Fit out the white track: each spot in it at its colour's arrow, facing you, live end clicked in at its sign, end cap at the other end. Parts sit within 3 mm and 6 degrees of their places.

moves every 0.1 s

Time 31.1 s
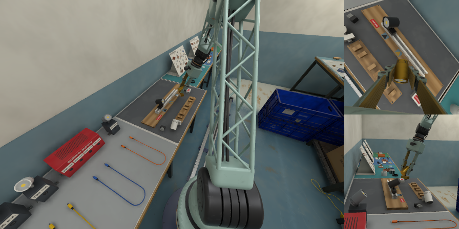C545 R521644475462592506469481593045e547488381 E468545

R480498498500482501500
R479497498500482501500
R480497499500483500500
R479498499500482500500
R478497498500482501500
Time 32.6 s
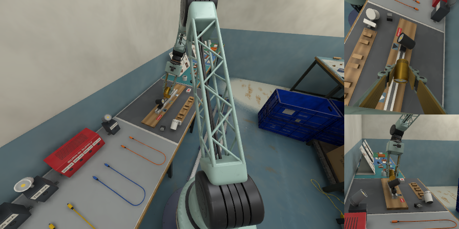C545 R489648472472592474408482536045e524506396 E468545

hold
hold
R500505500
R500509500501500499500
R500511500
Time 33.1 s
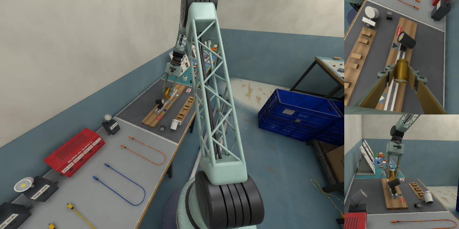C545 R489651472471592474408481536045e524506396 E468545

R500508500
R500507500
R500507500
R500506500
R500504500500501500500
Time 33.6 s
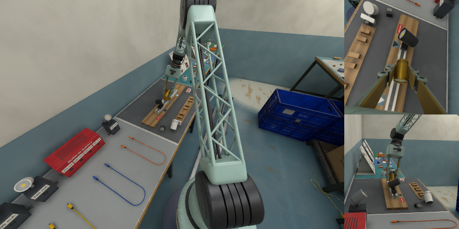C545 R489655472472592475408482536045e523508397 E468545

R500503500500505500500
R500503500500510500500
R500503500501515500500
R500502500501517500500
R501502500500518500500
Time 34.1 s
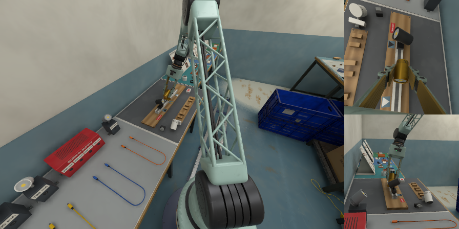C545 R489655472467593482418481553045e526504395 E468545

R501502500499519500500
R500502500500519500500
R500502499500519499500
R500502499500519499500
R500502500500518500500
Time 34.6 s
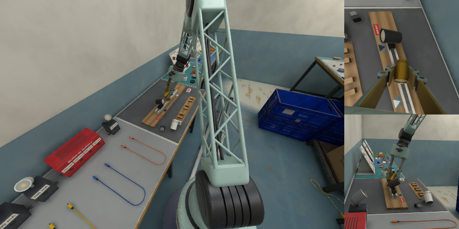C545 R489655472462592495442481579045e528497389 E468545

R500502500499518500500
R500502500499519500500
R500502499500519499500
R500502499500518499500
R499502499500518499500
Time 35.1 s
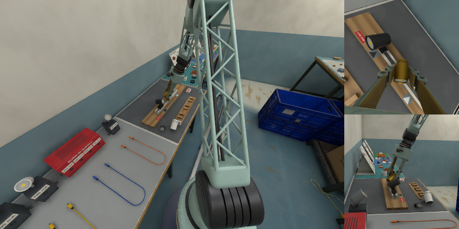C545 R489655471462592508473480594045e528491384 E468545

R499502500499519500500
R500502500499518500500
R500502500499518499500
R500502499499519499500
R500502499499519499500
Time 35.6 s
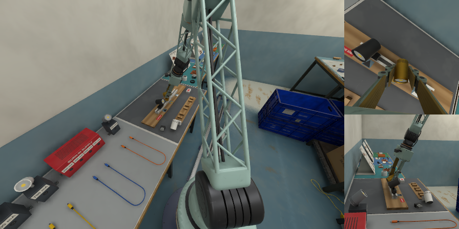C545 R489655471467592521508481598045e525486379 E468545

R500501499500518499500
R499501500500517499500
R499501500499513499500
R500500500499509500500
R500498500500505500500
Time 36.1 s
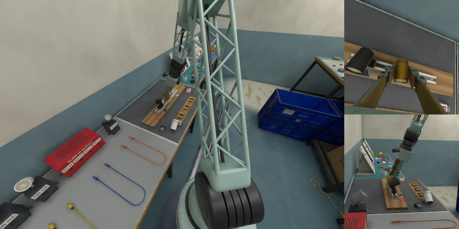C545 R489655471475592528535481592045e521484375 E468545

R500496500
R500496500
R500496500
hold
hold
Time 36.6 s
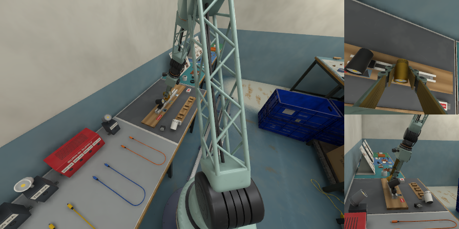C545 R489655471476593529536481591045e521483375 E468545

R500499500500500500500
R499501500500500499527
hold
R500501500
hold
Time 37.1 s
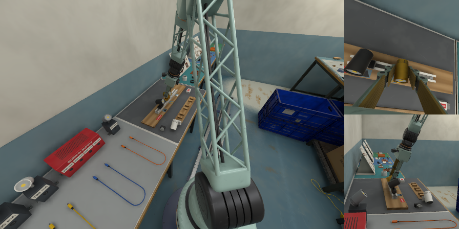C545 R489655471477593529536481591054e520483375 E468545

hold
hold
R500498499
R503487496
R506475491499500500487
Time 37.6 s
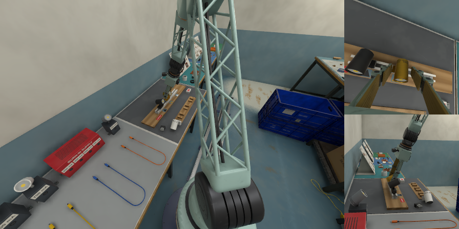C545 R489654471476593529536481591072e521482373 E468545

R507468480499497498500
R506469470499494495500
R504478462498491491500
R501490459497488488500
R499500461497487487500
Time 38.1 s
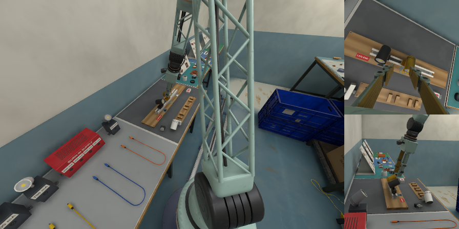C545 R492640454483595526521478595059e520469357 E468545

R499502462496487487500
R498504465496486487500
R498505467496486486500
R498505468496487486500
R498504469497487486500
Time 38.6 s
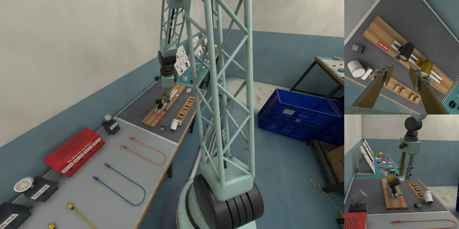C545 R491642435500598520492480598059e512465349 E468545

R499504470497487486500
R498504471497487487500
R498504470496486487500
R498504471497486487500
R498505471497487486500
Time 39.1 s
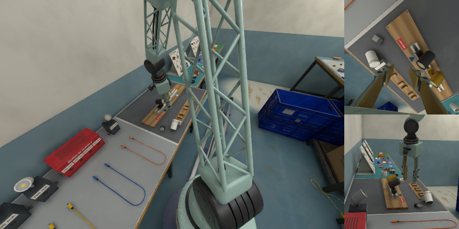C545 R490644419518596519463489592059e502464343 E468545

R498504471497487486500
R498504470497487487500
R499504469497487487500
R499505469497487487500
R498505468497487487500
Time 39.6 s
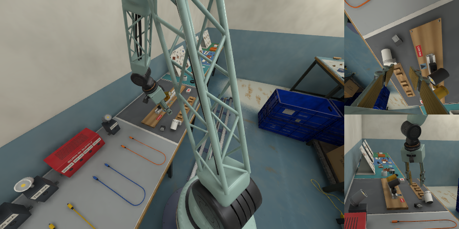C545 R490646402536591523440504580059e490465337 E468545

R498505467497487487500
R499506465497488487500
R500508463497488488500
R502510465497489489500
R505514476498491491500
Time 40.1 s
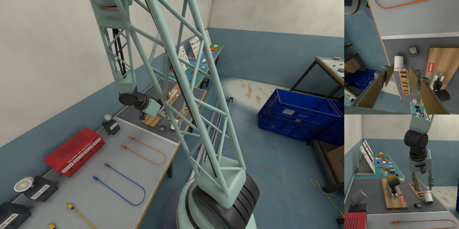C545 R489649383549582531425521562059e474468331 E468545

R508516489498494493500
R506511497
R502503499498500499500
hold
hold
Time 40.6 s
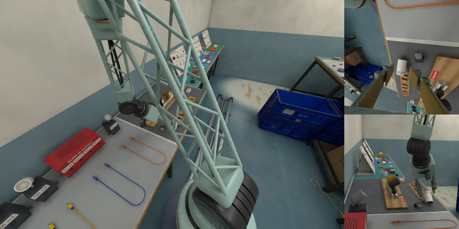C545 R491654380552579533423528557059e468472333 E468545

R505509503
R511517506
R513521509500501501500
R513519508500501501500
R512519507
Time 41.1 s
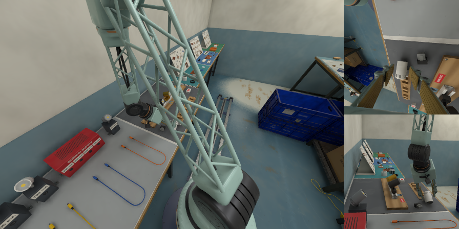C545 R497662384552579531423528558059e466478343 E468545

R511518507
R510515506
R508512505
R505507502
hold
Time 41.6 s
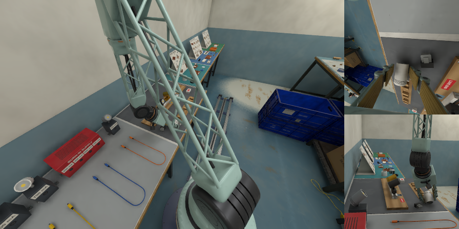C545 R502669386552579531423528558059e465485351 E468545

hold
R499500500500500500460
R500500501500500500460
R500500501500500500460
R500500500500500500460
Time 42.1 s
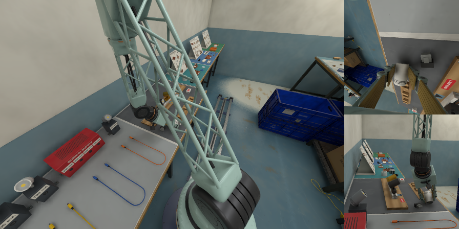C545 R502669387552579531423527558045e465485351 E468545

R500500500500500500460
R500500500500500500490
R500498500500500500490
R500487502501501501490
R501475505503502503500
R503473510505506506500
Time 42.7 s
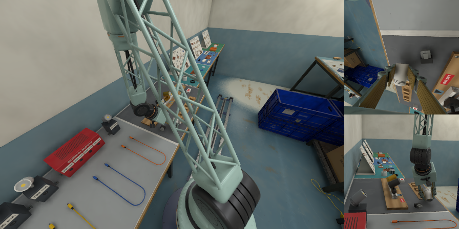C545 R502664388551580532424525560045e470479347 E468545

R504478517508511508500
R504484521510513508500
R503487522510513508500
R504489522510513508500
R504490522510514508500
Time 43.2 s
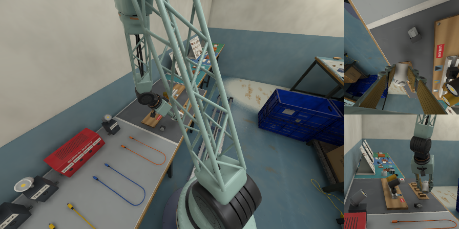C545 R504655398545583533438502579045e483471345 E468545

R503491523510514508500
R504492522510513508500
R504493522510513509500
R504493521510513509500
R504493521509513508500
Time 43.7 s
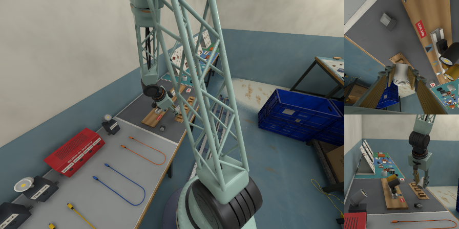C545 R506651411541584536463479591045e492469346 E468545

R503493521509513508500
R504493521509514509500
R504493520509514509500
R504493520509513509500
R503493520509513509500
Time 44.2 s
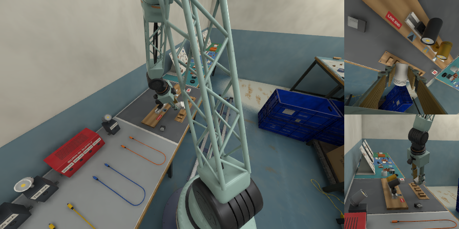C545 R508648422536585538494461592045e498468347 E468545

R504493520509514509500
R503493520509514509500
R503493520508514509500
R504493520508513509500
R504493520508513510500
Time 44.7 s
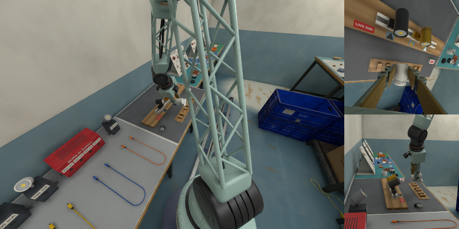C545 R510644433532585541526450583045e504467349 E468545

R503493520508514510500
R504493520508514509500
R504494521508514509500
R504493521508513510500
R504493520507513510500
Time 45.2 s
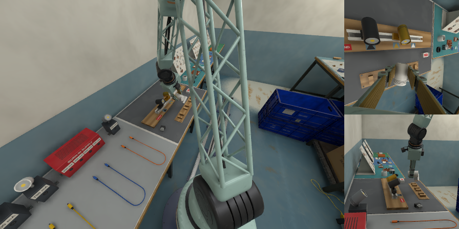C545 R512641445527585545556448564045e509467351 E468545

R503492520508514510500
R503493521508514510500
R504493521507513510500
R504493521507513511500
R503493522507514511500
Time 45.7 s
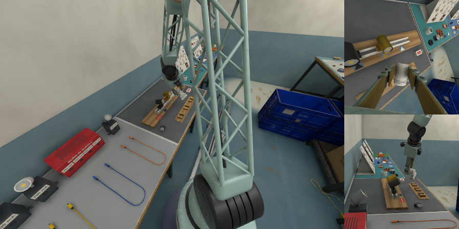C545 R514638456523584549581456539045e513468353 E468545

R503493522507513510500
R502493523507513510500
R501493524507513511500
R500494525507513512500
R499495525506513512500
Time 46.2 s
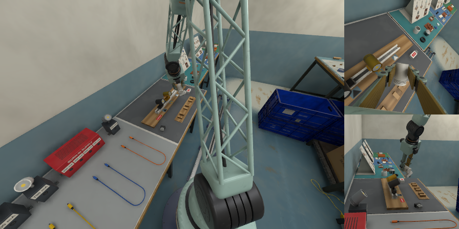C545 R515635469519583553595472511045e516470357 E468545

R497495527506513512500
R495497527506513512500
R493498529507512512500
R490498530507512512500
R487501531506512513500
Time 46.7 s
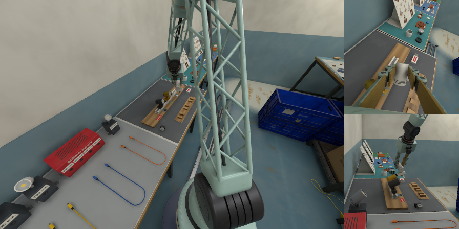C545 R512634484513581557599495484045e517474363 E468545

R484504532505511513500
R483509533504511513500
R483514531504510513500
R488519521503507509500
R494518511502503505500
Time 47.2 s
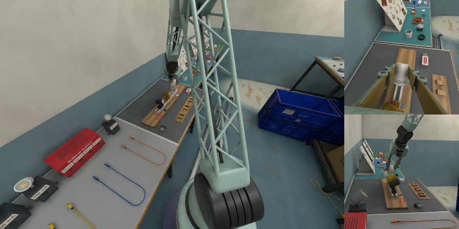C545 R505641499508580559592516465045e514484374 E468545

R497511504
hold
R499499499500500500500
hold
hold
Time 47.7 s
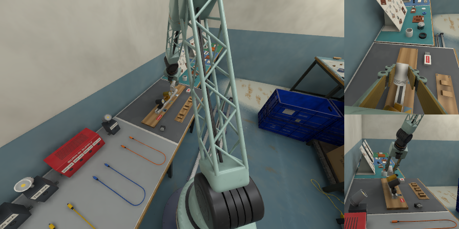C545 R504645500507580560591519464045e514486376 E468545

R501505500500499501500
R501510500501499502500
R501511501
R500509500
R500508499
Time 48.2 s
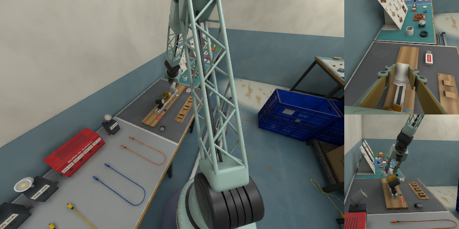C545 R504649501505579561591521465045e515488379 E468545

R500507500
R500505500
R500504500
R500503499500505500500
R500502499500510500500
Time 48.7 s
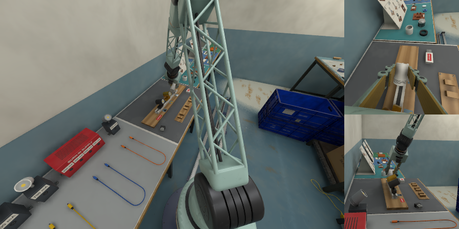C545 R504651501505579561591521464045e513490380 E468545

R499502499500514500500
R500502500500516500500
R500502500500518500500
R500502499501519500500
R499502499500519500500
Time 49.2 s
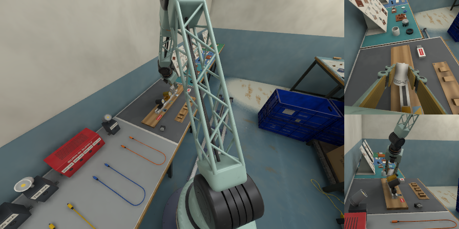C545 R504651500525580555575520437045e504493381 E468545

R499502499500518500500
R500502500501518500500
R500502500501519500500
R500502500501518500500
R499502499501518500500
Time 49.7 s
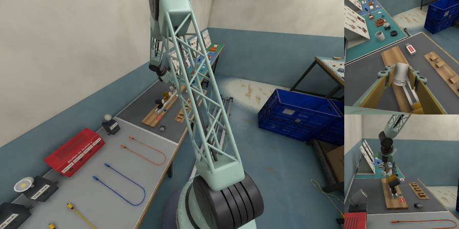C545 R504651500541580544551520416045e496501385 E468545

R499502499501518501500
R500502500501519501500
R500502500501519500500
R499502500500519499500
R499502500501519500500
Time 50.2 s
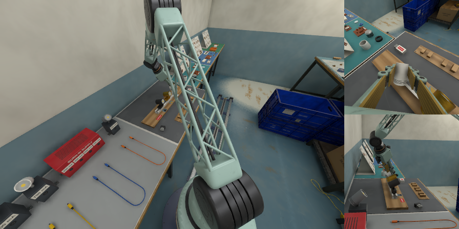C545 R504651499555580525515520403045e490511392 E468545

R499502500501518500500
R499502500501518500500
R499502501501519500500
R500502501500518500500
R500501501500517500500
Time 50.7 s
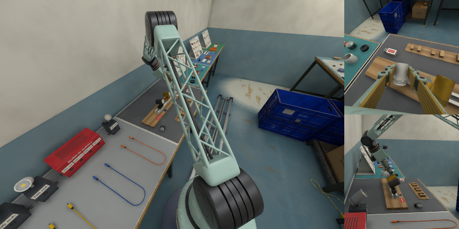C545 R503651499560580507484520403045e488525400 E468545

R500501500501514500500
R501501500501510500500
R501498500501505500500
R500496500
R500495500
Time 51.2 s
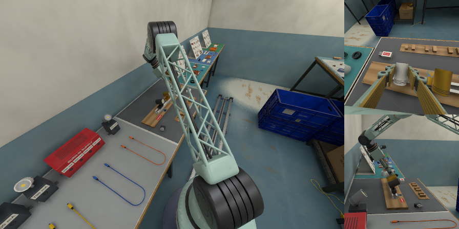C545 R503651499560580495465520408045e488532403 E468545

R500496500
hold
hold
R499499500500501499500
R499501500500501500527
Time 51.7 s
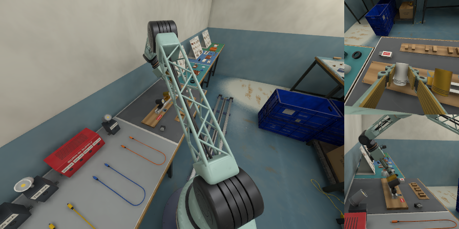C545 R503651499560580495465520408045e489532404 E468545

hold
hold
R500501500
hold
hold
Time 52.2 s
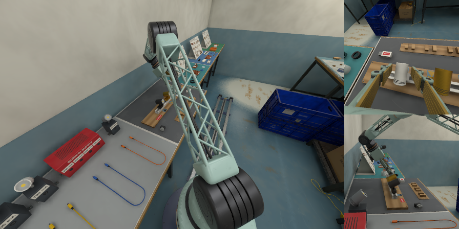C545 R503651499559580495465520409072e489532404 E468545

R499499500
R493489501
R488477502499500500494
R495468504499497500500
R508468506498492500500
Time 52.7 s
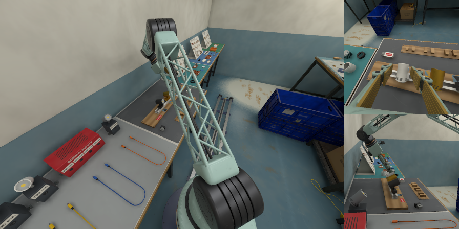C545 R501641501560580496468519407066e488530402 E468545

R520476506498488501500
R526488505497484501500
R528496505497483501500
R525497504497482501500
R524498504497482502500
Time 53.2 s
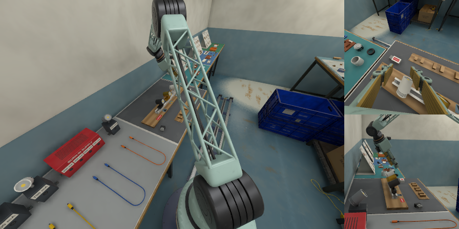C545 R514636504558581509498513401066e496515396 E468545

R522499504497482502500
R522501503497482502500
R521502502497482502500
R521501503497482502500
R520503503497483502500
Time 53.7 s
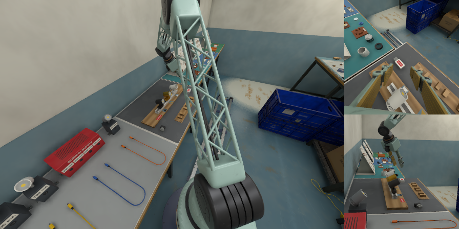C545 R526637506550584522531506405066e506503391 E468545

R520505503497483502500
R519507503497482502500
R518510503497482502500
R516512503497483502500
R514516502497483502500
